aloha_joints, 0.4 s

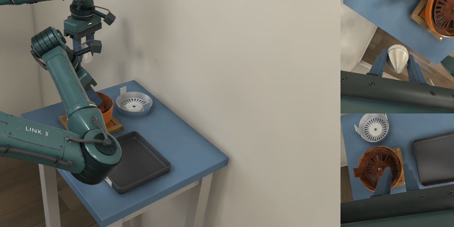R joints 59 22 -66 117 -145 106 73, 458 -51 132, 52 -1 -86, 1 -100 2, 25. L joints 75 27 -66 79 -107 104 158, 539 150 142, 0 -1 -100, -93 -36 1, 41. Torso joints 427. Base. Camera 9 -870 755, 54 61 -58, 79 -61 9
[1.304, 0.471, -1.145, 1.381, -1.862, 1.808, 2.760, 0.37, 1.028, 0.381, -1.156, 2.043, -2.525, 1.856, 1.271, 0.23, 0.427, 0.000, 0.000, 0.000]

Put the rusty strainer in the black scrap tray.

[1.303, 0.470, -1.146, 1.381, -1.862, 1.807, 2.760, 0.28, 1.055, 0.408, -1.217, 2.018, -2.511, 1.787, 1.297, 0.18, 0.427, 0.000, 0.000, 0.000]
